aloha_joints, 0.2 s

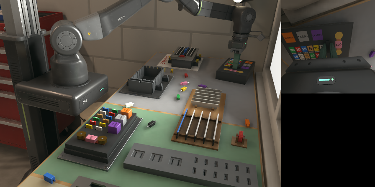R joints -39 73 27 0 80 47, 678 420 56, 0 0 -100, -13 -99 0, 11. Torso joints 419. Base. Camera 727 -824 466, -35 83 -43, 92 39 0
[-0.684, 1.276, 0.470, -0.001, 1.397, 0.819, 0.10, 0.419, 0.000, 0.000, 0.000]

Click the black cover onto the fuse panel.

[-0.684, 1.270, 0.476, 0.000, 1.395, 0.818, 0.00, 0.420, 0.000, 0.000, 0.000]
